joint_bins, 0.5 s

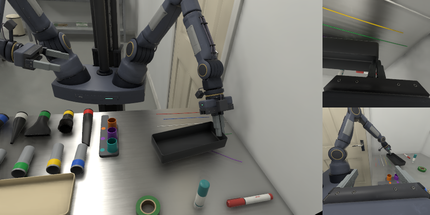R joints -8 19 -13 111 61 81 48, 385 -44 232, -11 97 -21, 99 13 6, 110. L joints 29 22 -8 99 -10 14 -11, 504 515 54, 53 21 -82, -37 93 0, 2. Torso joints 481. Camera 1072 266 528, -83 5 -56, 1 100 7

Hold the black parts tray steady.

128 128 128 128 128 128 128 255 155 157 179 81 135 160 75 0 128
